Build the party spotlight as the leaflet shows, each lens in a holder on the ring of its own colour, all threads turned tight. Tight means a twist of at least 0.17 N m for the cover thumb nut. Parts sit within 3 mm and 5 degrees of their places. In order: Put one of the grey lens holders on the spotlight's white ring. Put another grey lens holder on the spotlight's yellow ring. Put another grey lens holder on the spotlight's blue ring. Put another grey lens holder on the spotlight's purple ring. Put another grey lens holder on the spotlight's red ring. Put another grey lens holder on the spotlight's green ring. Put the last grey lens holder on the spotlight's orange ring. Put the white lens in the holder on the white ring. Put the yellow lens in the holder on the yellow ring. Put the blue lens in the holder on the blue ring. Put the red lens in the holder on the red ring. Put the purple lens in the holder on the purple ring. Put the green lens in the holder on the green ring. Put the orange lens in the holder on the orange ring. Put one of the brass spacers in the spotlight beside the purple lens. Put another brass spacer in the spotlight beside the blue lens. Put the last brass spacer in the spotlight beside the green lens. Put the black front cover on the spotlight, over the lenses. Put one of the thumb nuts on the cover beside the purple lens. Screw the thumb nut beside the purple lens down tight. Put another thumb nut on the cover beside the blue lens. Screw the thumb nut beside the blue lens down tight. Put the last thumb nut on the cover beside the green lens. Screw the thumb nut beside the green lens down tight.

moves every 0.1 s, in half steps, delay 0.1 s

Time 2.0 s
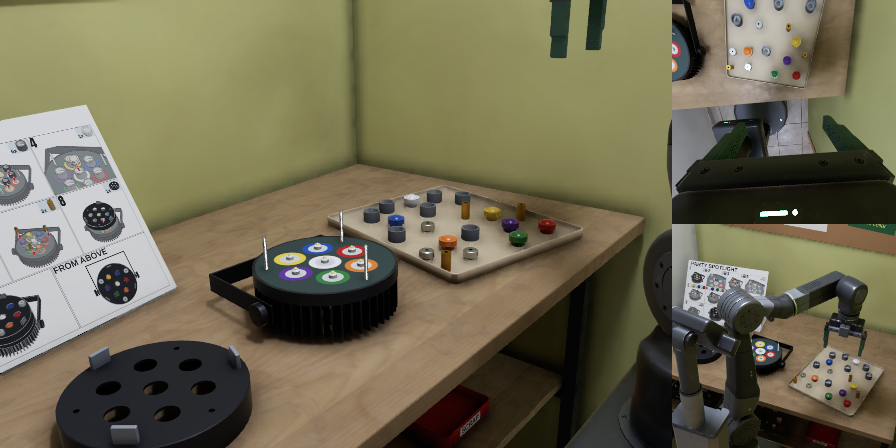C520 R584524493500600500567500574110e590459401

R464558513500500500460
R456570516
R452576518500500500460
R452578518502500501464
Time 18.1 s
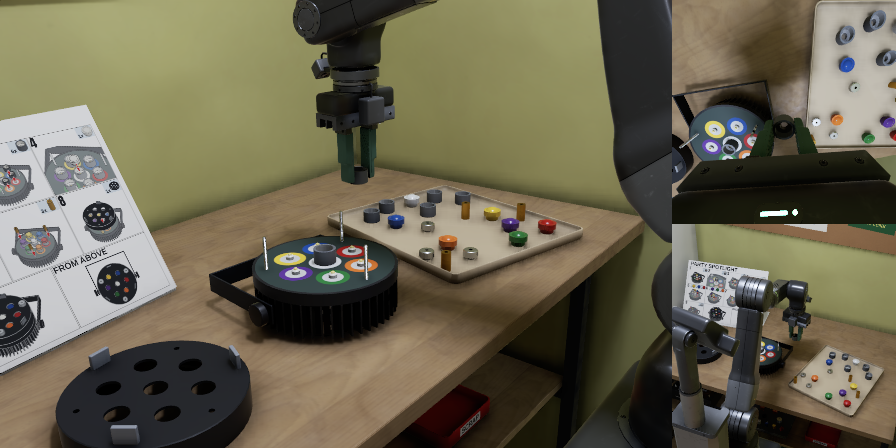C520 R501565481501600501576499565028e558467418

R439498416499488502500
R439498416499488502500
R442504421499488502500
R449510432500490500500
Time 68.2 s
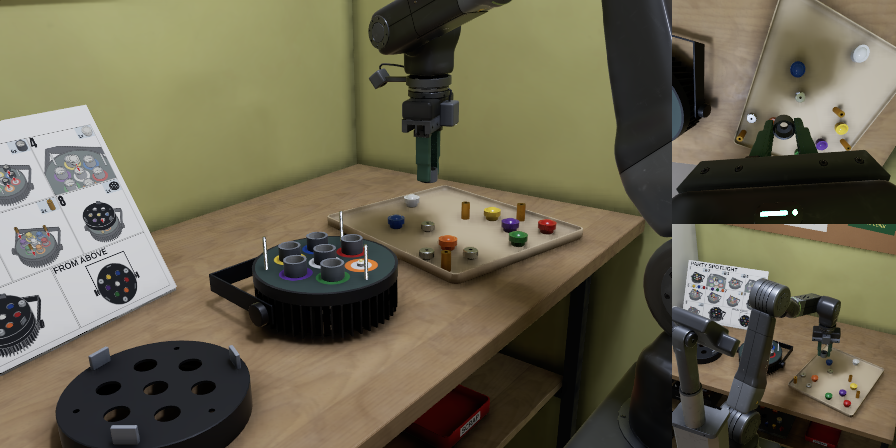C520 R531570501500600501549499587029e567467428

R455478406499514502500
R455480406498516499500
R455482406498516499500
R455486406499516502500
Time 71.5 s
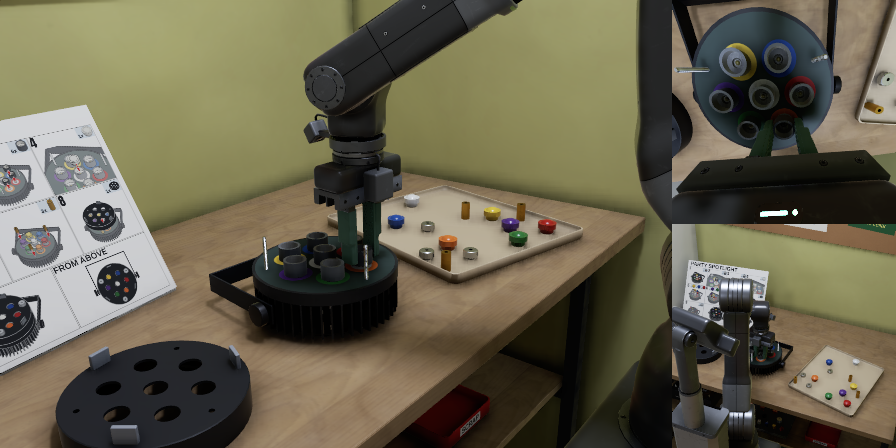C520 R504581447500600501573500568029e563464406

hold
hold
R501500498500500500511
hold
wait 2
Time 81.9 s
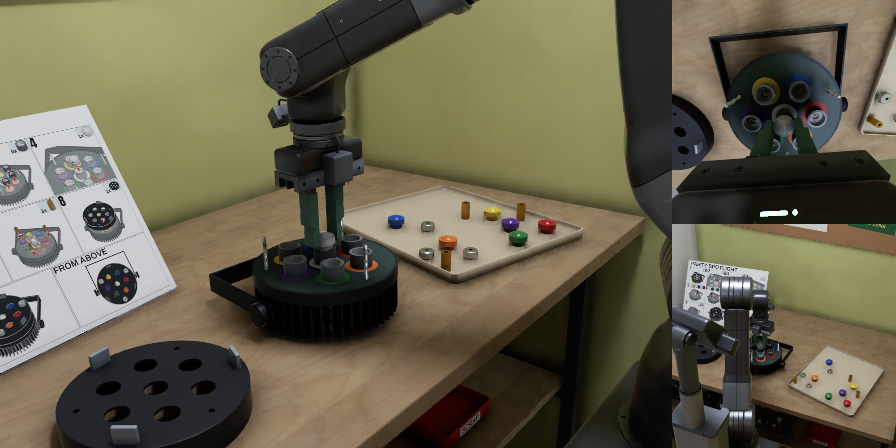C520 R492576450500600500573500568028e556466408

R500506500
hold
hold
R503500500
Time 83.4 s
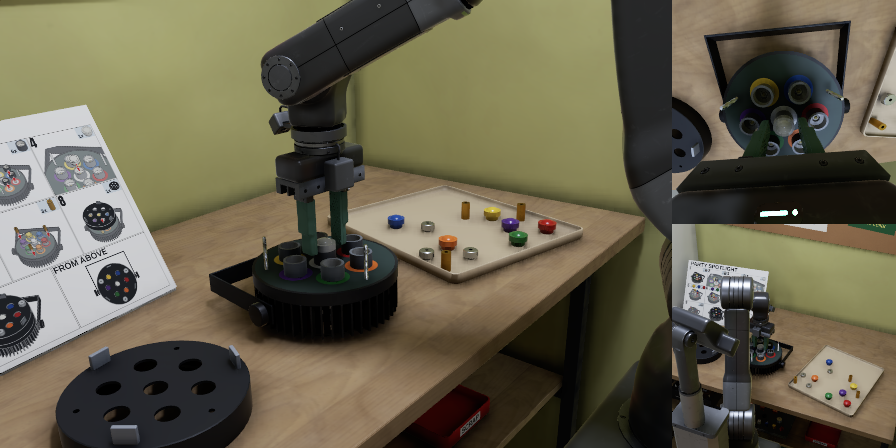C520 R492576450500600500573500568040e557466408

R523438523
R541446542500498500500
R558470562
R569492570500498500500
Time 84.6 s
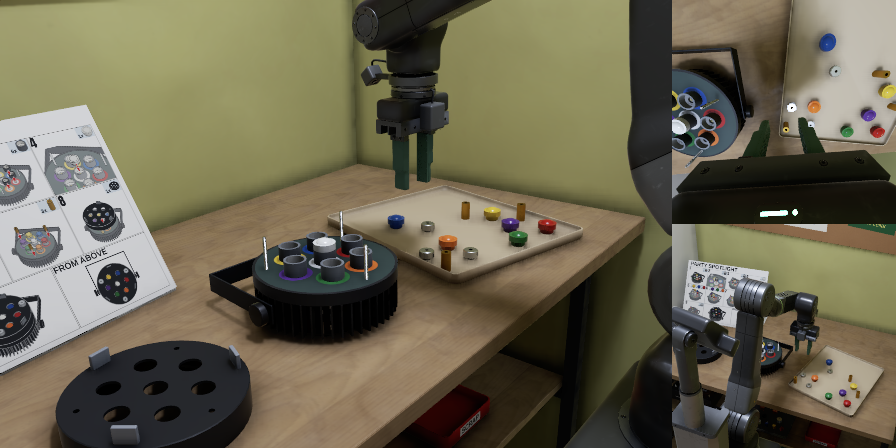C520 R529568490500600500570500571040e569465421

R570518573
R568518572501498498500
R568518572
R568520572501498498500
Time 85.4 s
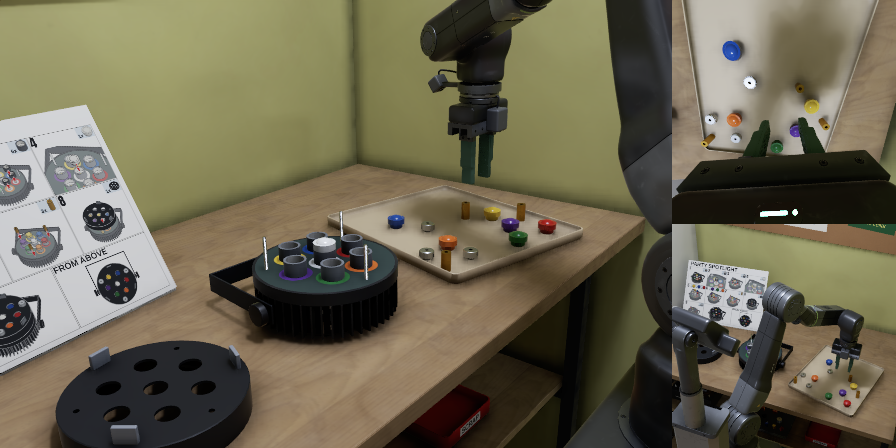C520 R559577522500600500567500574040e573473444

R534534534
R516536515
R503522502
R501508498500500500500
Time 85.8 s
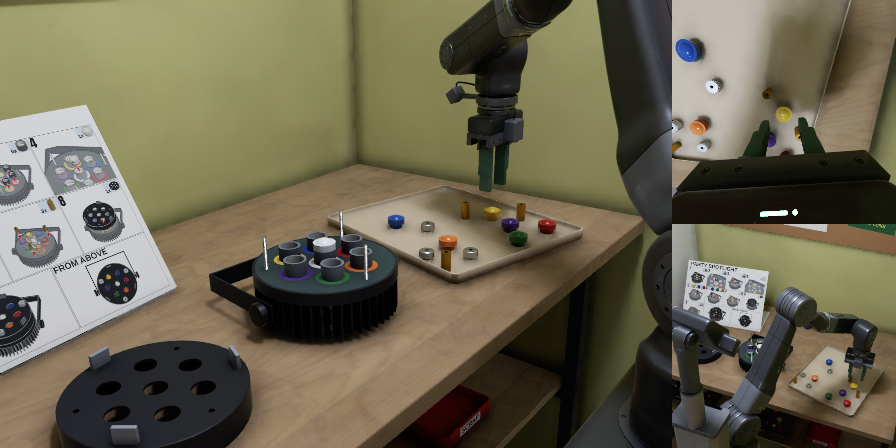C520 R565585529500600500567500574040e574476451

R501500496
hold
hold
hold
hold
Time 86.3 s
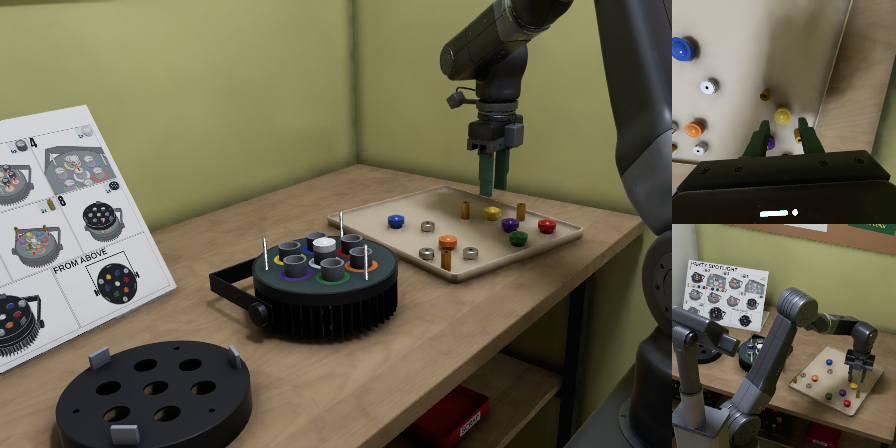C520 R565585529500600500567500574040e574477451

hold
R498498496
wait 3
R501514496
R499532494
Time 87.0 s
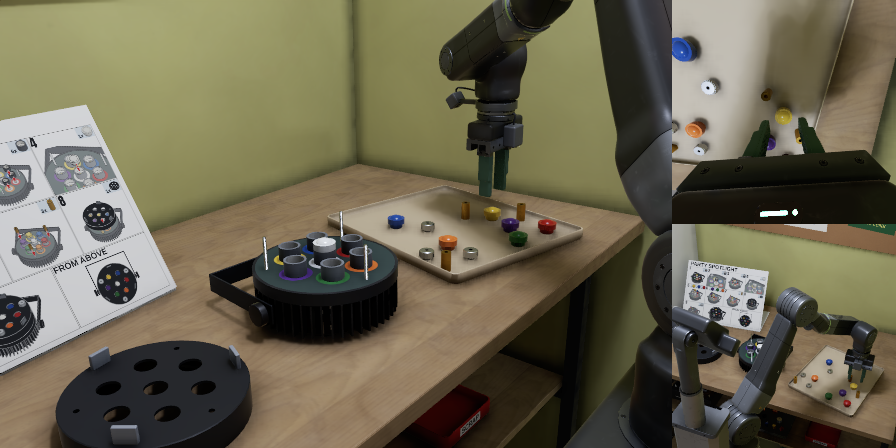C520 R565586529500600500567500574040e573477451

R501540496
R501538496
R501524496
R500510497
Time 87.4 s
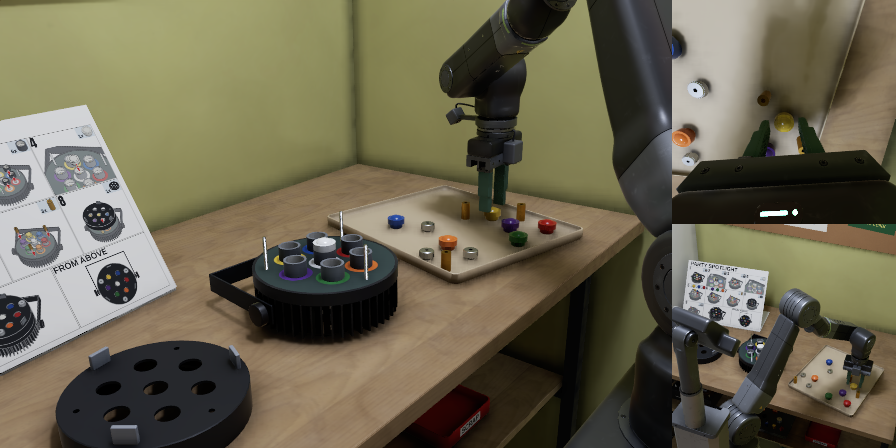C520 R565594528500600500567500574040e572479455

R500502497
hold
hold
hold
R501498498500500500460
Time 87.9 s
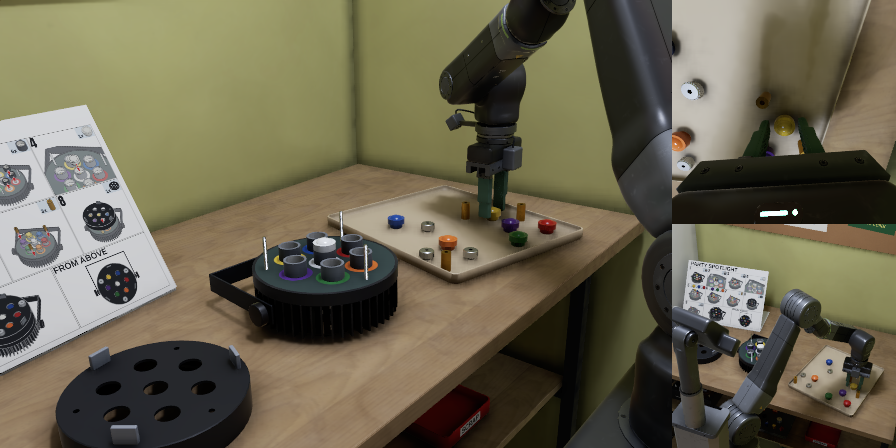C520 R565595528500600500567500574040e572479455

hold
hold
hold
hold
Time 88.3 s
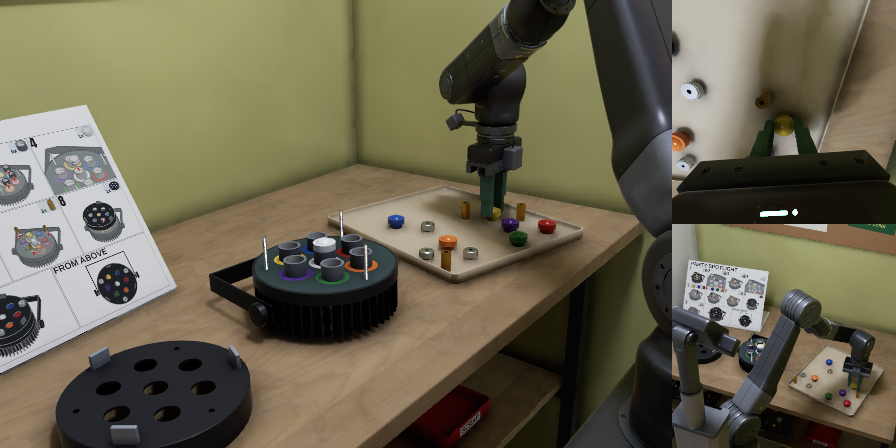C520 R565595528500600500567500574028e572480455

hold
R500486497
R500464497
R493440489
R481422479
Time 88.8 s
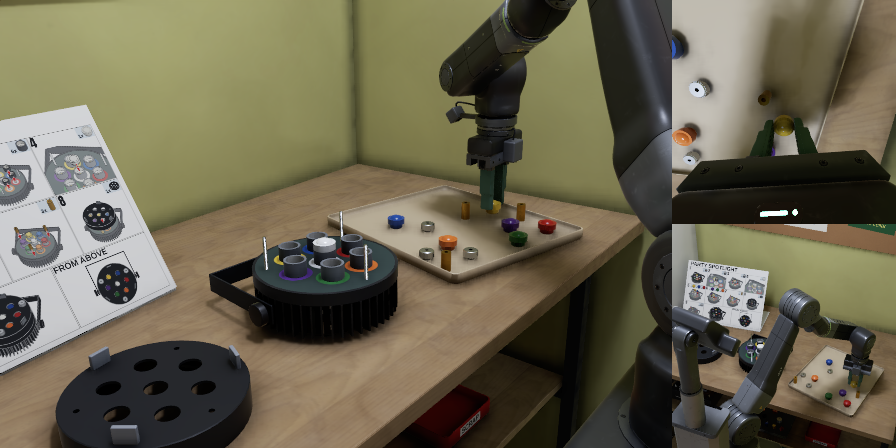C520 R564588527500600500567500574028e573477451

R460428463
R439450444500502500500
R427468435
R424476432500502500500
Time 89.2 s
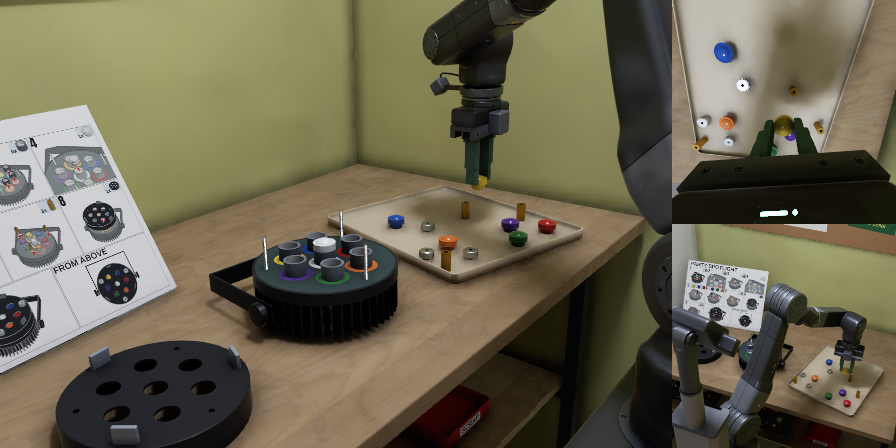C520 R552576517500600501567499574028e571471439

R424478432
R425476430499502502500
R425476430499504502500
R424476432
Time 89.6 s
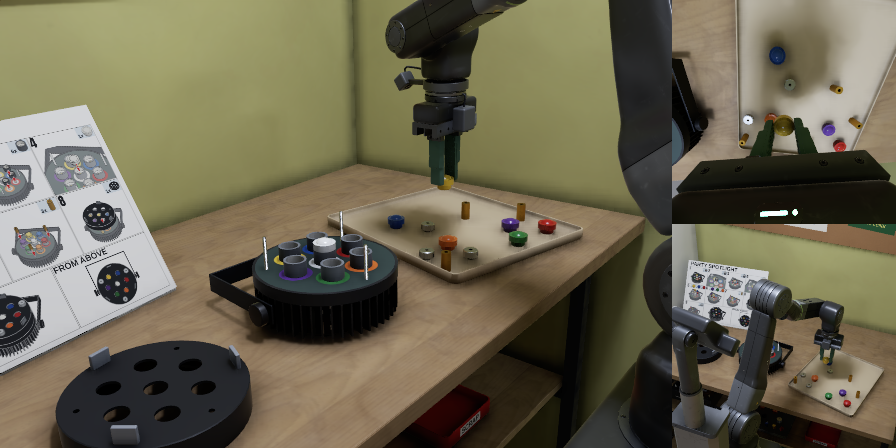C520 R536571502500600501569499572028e568467428

R424478432500502500500
R424478432
R424478432499502502500
R424480432
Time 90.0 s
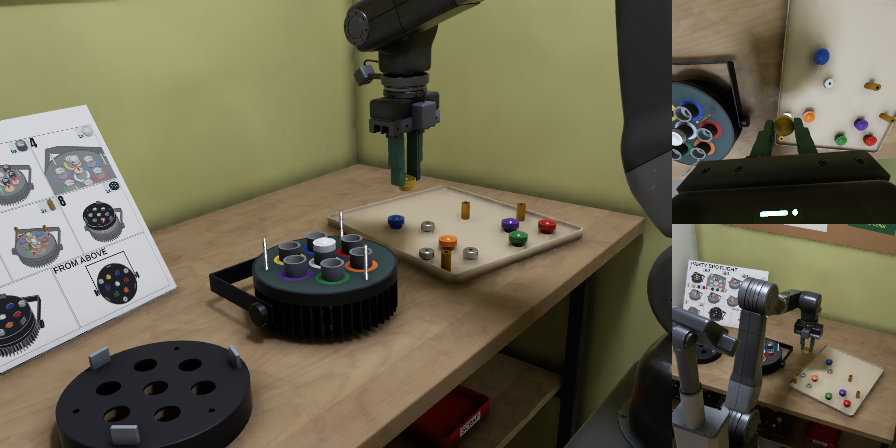C520 R518567488500600501570499571028e566465420

R422486431499502502500
R422490431
R422494431500504500500
R424498432
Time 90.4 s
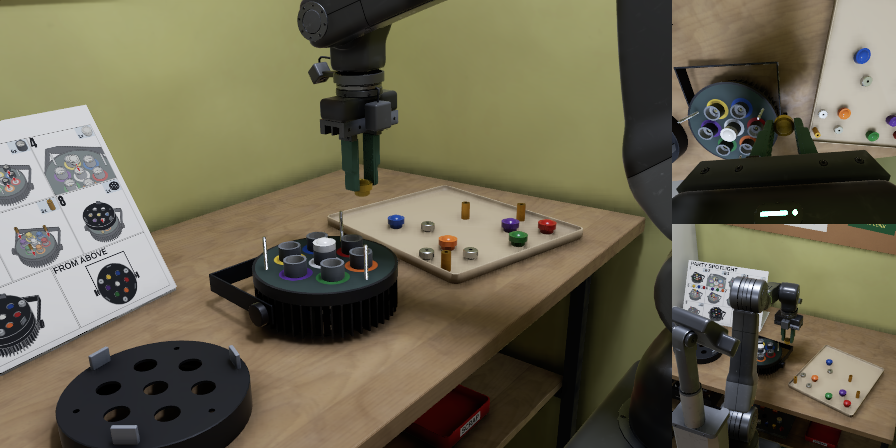C520 R501565473501600501572499570028e561465415

R424498432499502502500
R424498432
R432504438499502502500
R447514451
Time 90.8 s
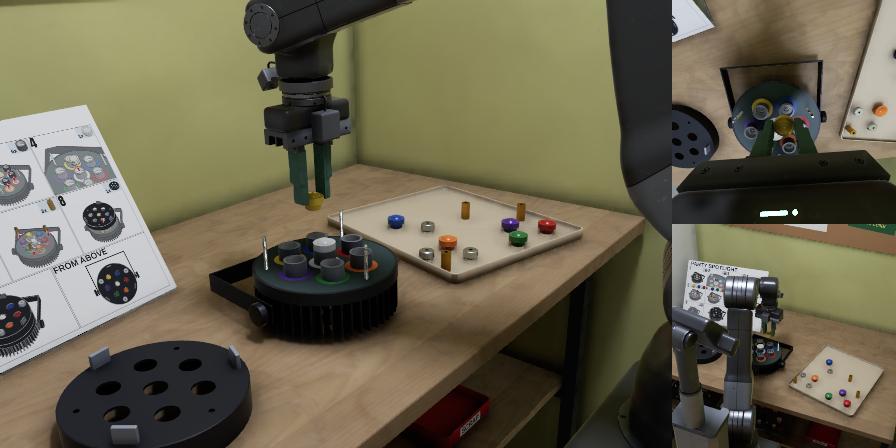C520 R485565458501600501573499569028e554467411

R466526468
R484538485
R497534495
R503520500
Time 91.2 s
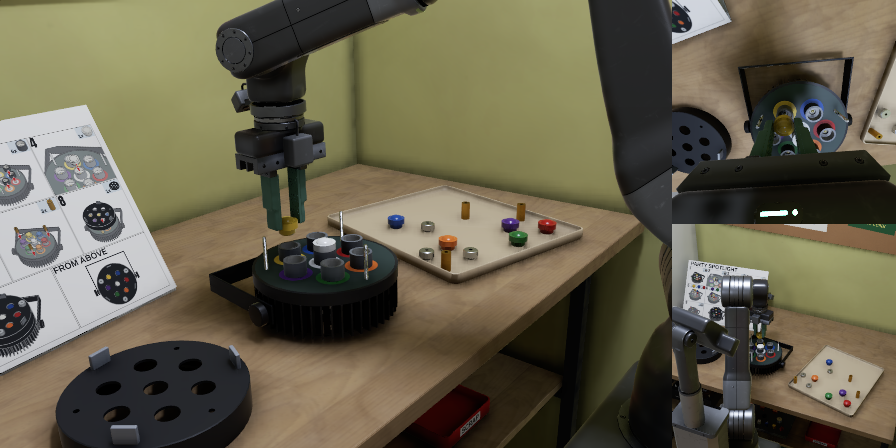C520 R479572454500600500573500569028e549469411

R503508500
hold
R503498500
hold
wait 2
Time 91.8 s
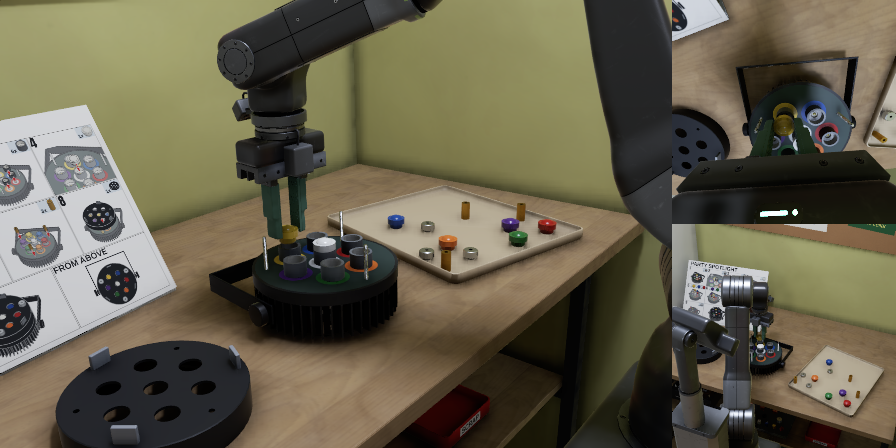C520 R480573454500600500573500569028e548470411

hold
R504498501
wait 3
R503506500
R502512501
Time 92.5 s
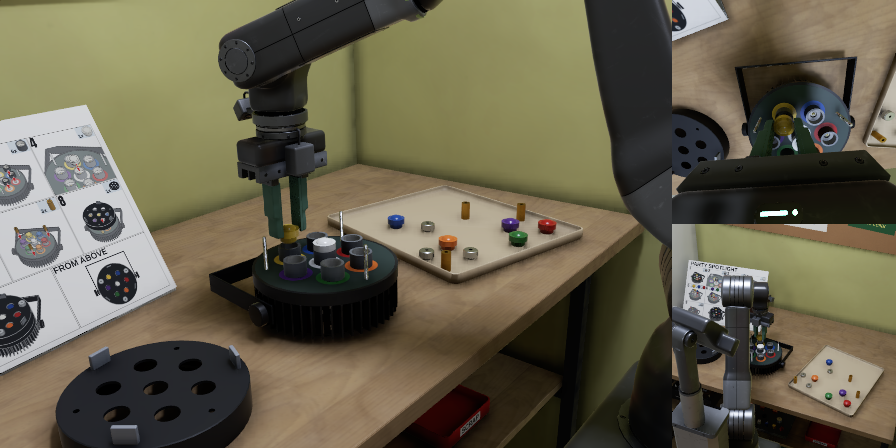C520 R480573454500600500573500569028e548470411

R502514501
R503514500
R501510498
R501506498
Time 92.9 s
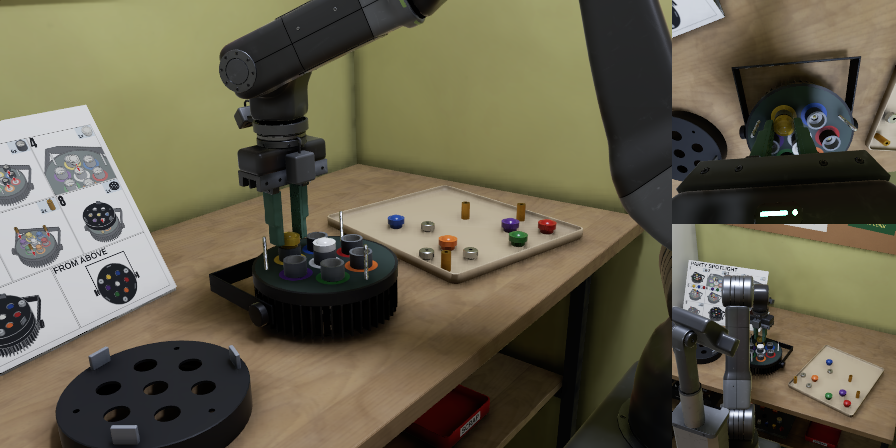C520 R480577454500600500573500569028e547470412

hold
R503502500
hold
hold
R503502500500500500512
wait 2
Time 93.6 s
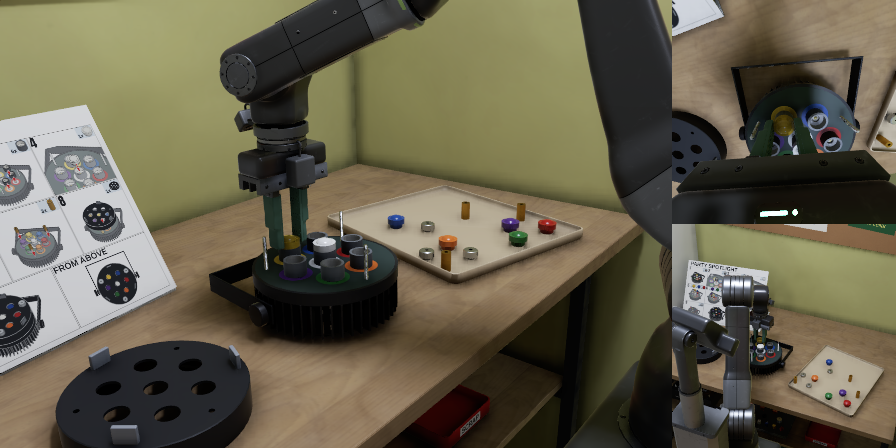C520 R480577454500600500573500569028e547470412

hold
hold
hold
R503486500
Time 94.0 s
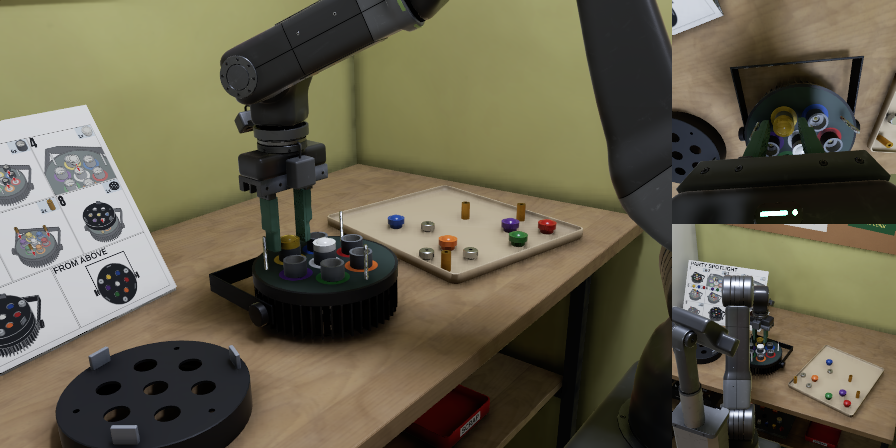C520 R480577454500600500573500569040e547470412

R503466500
R508448509
R519438528
R533450552500498500500
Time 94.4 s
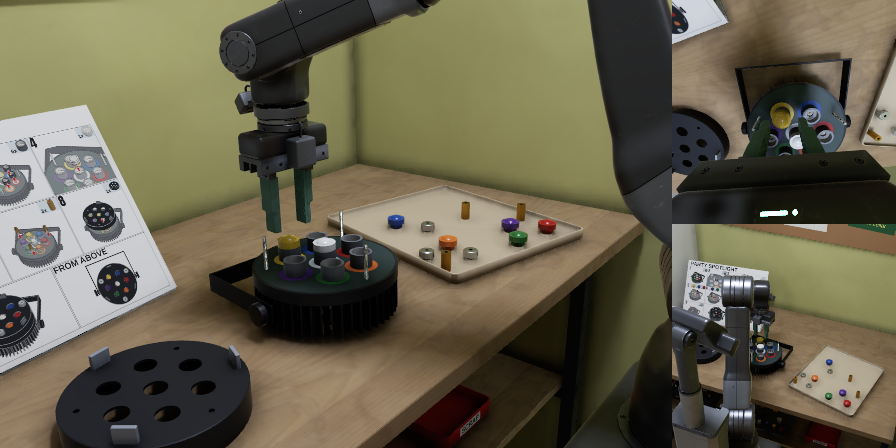C520 R482568457500600500573500569040e551468411

R545476572
R551494581500498500500
R551500584500496500500
R554504583
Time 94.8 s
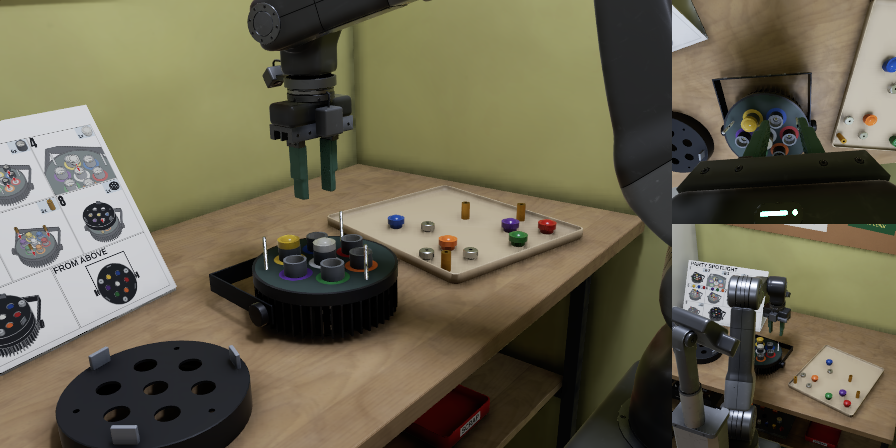C520 R492565474500600500571500570040e555468417

R554508583501498498500
R552512582501496498500
R551520581
R552524579502498501500
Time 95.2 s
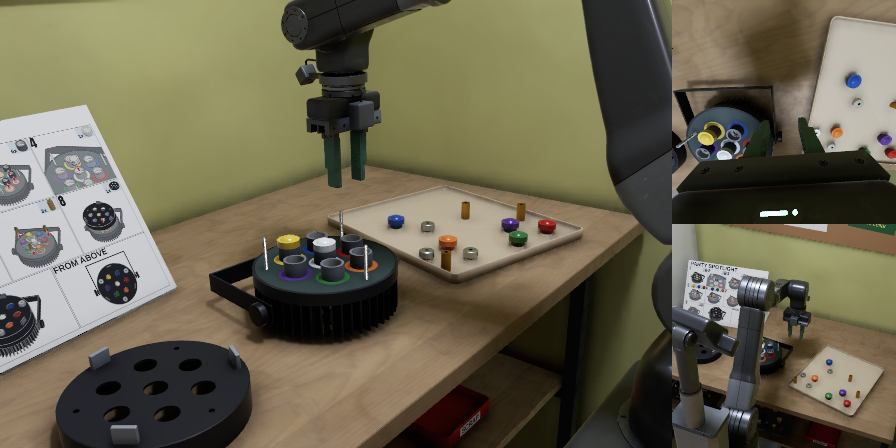C520 R503568493500600500570500572040e555471427

R550526578502498501500
R549528580501496498500
R549530580501496498500
R547530576
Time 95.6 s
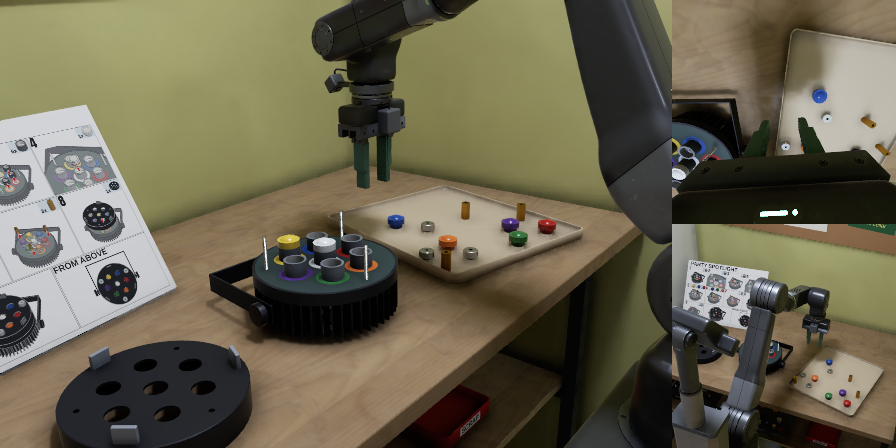C520 R514574510500600500568500574040e555475438

R545528569502498501500
R535534553
R520540529501498498500
R508536512
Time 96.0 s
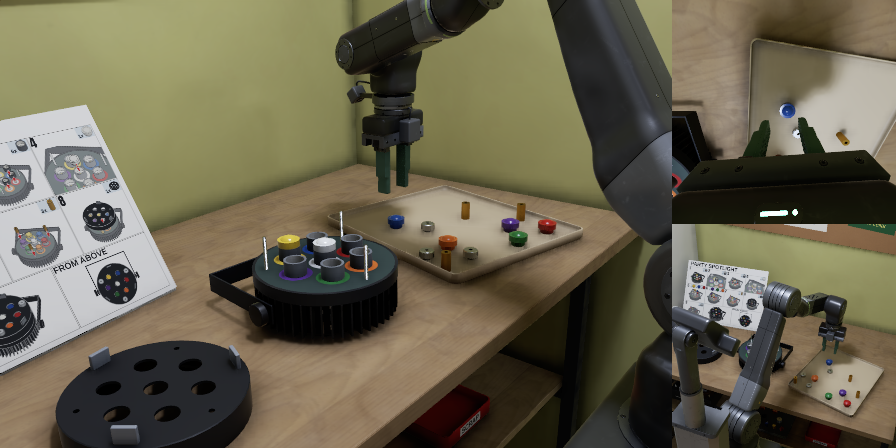C520 R521582522500600500567500574040e555480447

R503520502
R501506498
hold
hold
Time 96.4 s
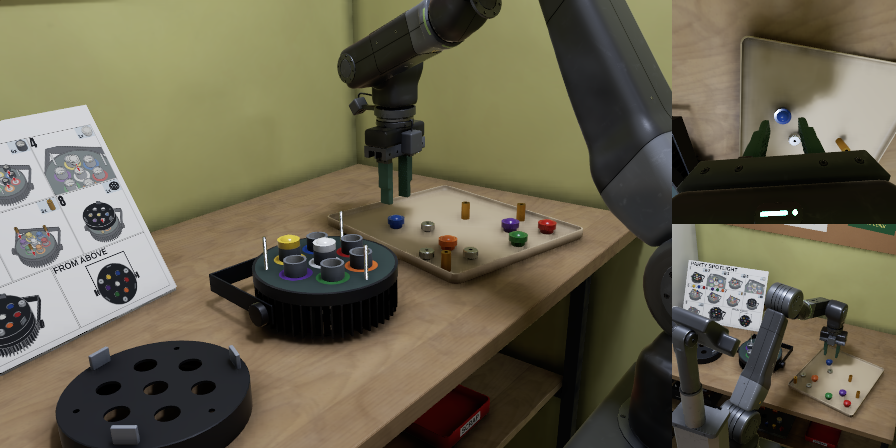C520 R521585523500600500567500575040e554481448

hold
hold
hold
R500498497
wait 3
R501516496
R501534496
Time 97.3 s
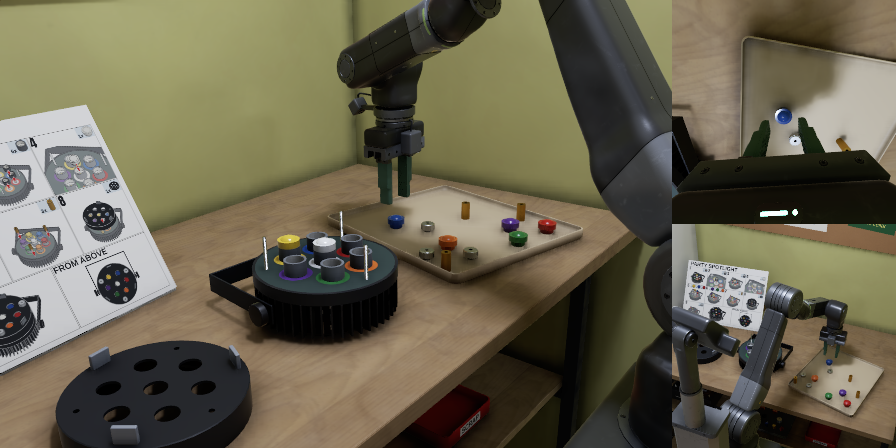C520 R521587522500600500567500575040e554482449

R500542497
R501538498
R502526497
R502512497
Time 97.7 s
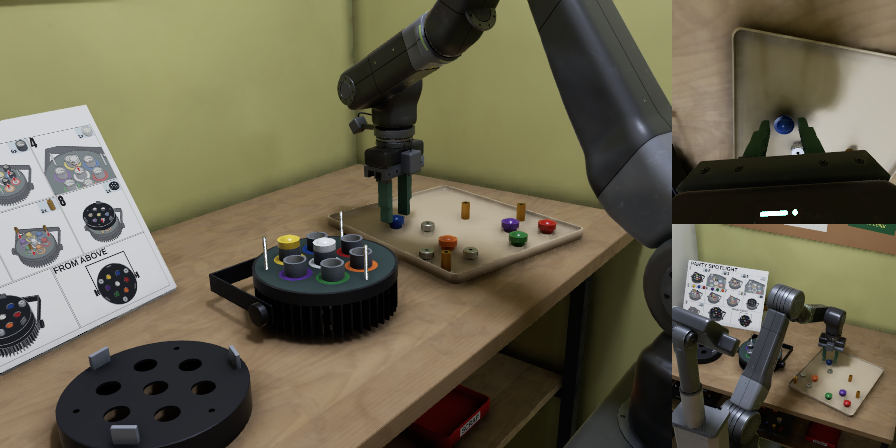C520 R521595522501600500567500575040e552484451

hold
hold
hold
R500498497500500500460
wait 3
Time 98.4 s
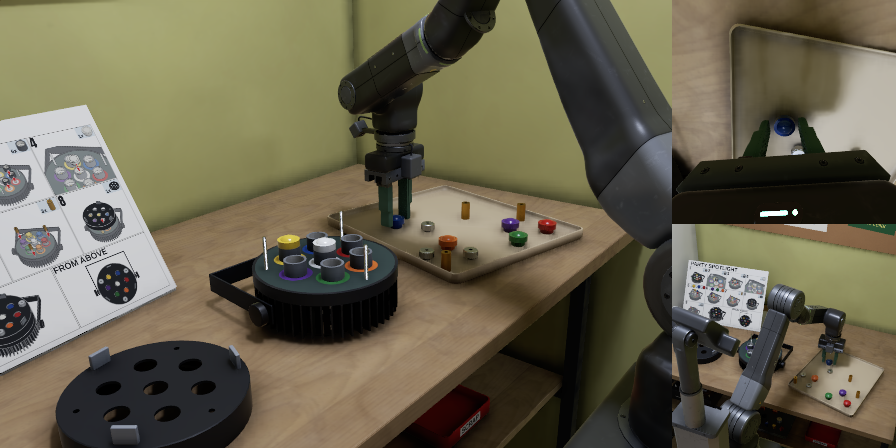C520 R521595522500600500567500575040e551484451

hold
hold
R501484498
R501460498
